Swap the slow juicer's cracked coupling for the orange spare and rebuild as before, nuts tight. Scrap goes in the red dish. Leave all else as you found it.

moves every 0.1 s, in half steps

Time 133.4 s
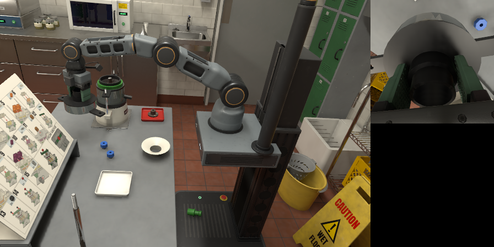C532 R405630496500600500586500449058e490579500

R505406555500558500500
R510416567500558500500
R519432580500558500500
R529450590500558500500
R541474595500558500500
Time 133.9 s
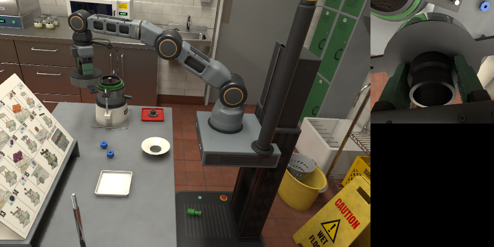C532 R409610514499600500547500412058e493574508

R552496591500556500500
R560514583500550500500
R561526572500542500500
R549526550500524500500
R534518528501510499500
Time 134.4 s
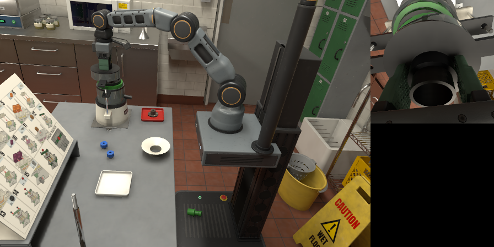C532 R424614534499600500508500400058e506559515

R517508512
R507502505
hold
hold
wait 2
R499506499
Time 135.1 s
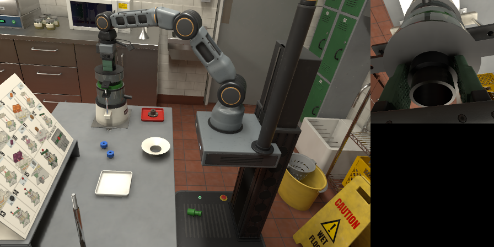C532 R426615536499600501507501400058e508557516

R500516497
R501524499
R501524499
R500522500
R500522500
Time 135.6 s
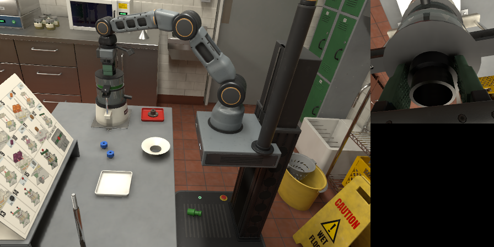C532 R426620536499600501507501400058e507558516

R500522500
R500518500
R500510500
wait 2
R501502501500500500510
R501502501500500500513
hold
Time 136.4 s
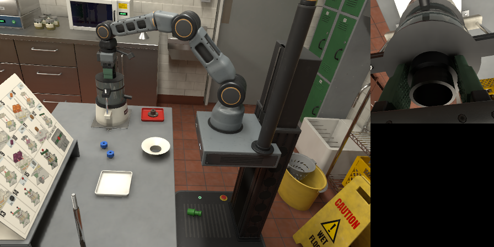C532 R426624536499600500507500400058e507558516

R500500500
hold
R500496500
R500484500
R500466500
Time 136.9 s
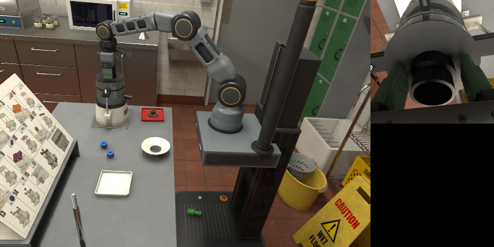C532 R426624536499600500507500400071e507558516

R500450500
R497444497
R492450480500496500500
R486462458500490500469
R482482427501480499500
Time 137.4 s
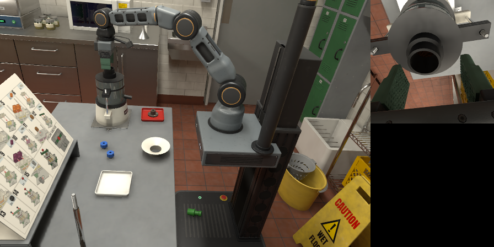C532 R424610532499600500510500401071e507557514

R481504403501472499500
R487526395500468500500
R496544398499466499500
R502558405499464499500
R506570413500466500500
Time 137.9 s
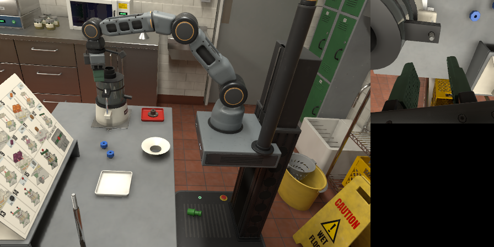C532 R422618506500600500539500408040e505558504

R512578418499466501500
R516580426497466500500
R518586434499468499500
R519590439500472500500
R522594444500482500500
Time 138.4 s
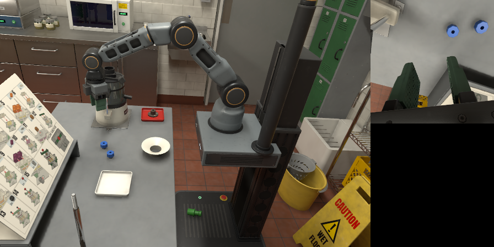C532 R425638488501600500562500422040e504560496

R520596451500492500500
R520600460
R518594467
R514574479
R507550490
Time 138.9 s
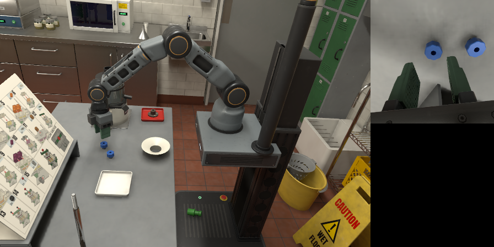C532 R430665476501600500567500426040e498568490

R501524499
hold
hold
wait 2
R500512500
R501528501
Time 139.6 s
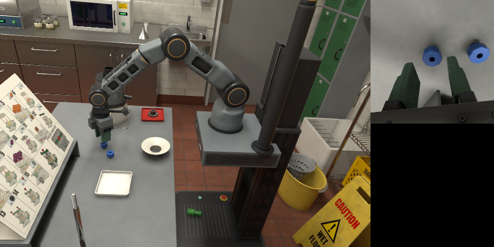C532 R430669476500600500567500426040e497569490

R501544501
R499548501
R500540500
R500528500
hold
